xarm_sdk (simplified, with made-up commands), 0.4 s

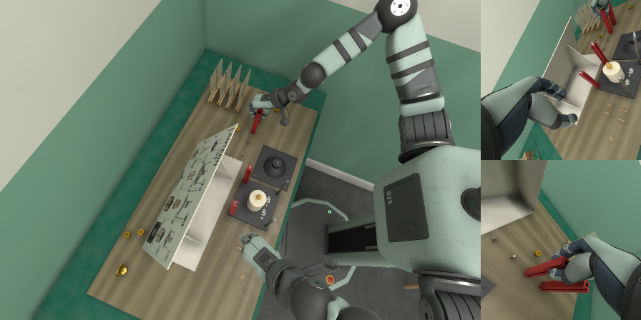R 484 -332 134, 0 0 -100, 97 -23 -1, 13, tips 12 25 105, 21 50 106, 6 52 105, -8 34 54. L 455 139 290, 1 0 -100, -78 63 0, 39, tips 13 -14 104, 20 -66 105, 6 -66 105, -8 -34 55. Base. Camera 540 168 880, -2 -39 -92, -99 -14 8
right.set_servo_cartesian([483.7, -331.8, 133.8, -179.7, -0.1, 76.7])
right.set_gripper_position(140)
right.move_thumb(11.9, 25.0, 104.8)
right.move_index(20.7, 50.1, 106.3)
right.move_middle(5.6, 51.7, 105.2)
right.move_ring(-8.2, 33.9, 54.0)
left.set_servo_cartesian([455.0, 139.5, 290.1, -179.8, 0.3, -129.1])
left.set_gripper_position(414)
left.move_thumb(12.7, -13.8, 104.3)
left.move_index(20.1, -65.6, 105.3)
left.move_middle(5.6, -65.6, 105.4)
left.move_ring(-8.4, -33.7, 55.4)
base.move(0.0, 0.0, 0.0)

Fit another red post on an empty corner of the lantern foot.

right.set_servo_cartesian([483.6, -331.6, 139.9, -179.7, -0.1, 76.7])
right.set_gripper_position(4)
right.move_thumb(14.2, 40.1, 100.4)
right.move_index(18.9, 40.5, 103.5)
right.move_middle(4.5, 46.3, 102.5)
right.move_ring(-8.2, 33.9, 50.1)
left.set_servo_cartesian([454.8, 139.5, 290.1, -179.8, 0.3, -129.1])
left.set_gripper_position(416)
left.move_thumb(12.5, -14.0, 104.2)
left.move_index(20.6, -65.6, 104.8)
left.move_middle(5.7, -65.7, 105.4)
left.move_ring(-8.4, -34.0, 55.2)
base.move(0.0, 0.1, 0.0)
